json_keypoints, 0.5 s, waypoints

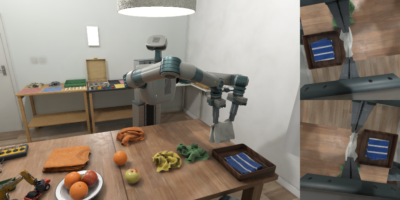R 528 142 203, 3 12 -99, 97 -24 0, 2. L 560 262 202, -3 -12 -99, -97 25 0, 2. Base. Camera 1235 -797 712, -81 50 -32, 52 85 0
{"right": {"points": [525.2, 127.9, 321.7, 517.6, 144.8, 202.6, 538.9, 139.6, 202.5]}, "left": {"points": [563.6, 275.9, 321.1, 548.9, 264.4, 202.1, 570.5, 258.8, 202.0]}, "base": [0.0, 0.0, 0.000]}

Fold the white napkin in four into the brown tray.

{"right": {"points": [543.6, 123.0, 295.8, 536.8, 139.9, 176.8, 556.3, 135.6, 176.7]}, "left": {"points": [580.4, 272.1, 295.7, 567.4, 259.8, 176.6, 586.9, 255.4, 176.6]}, "base": [-0.1, 0.1, 0.000]}
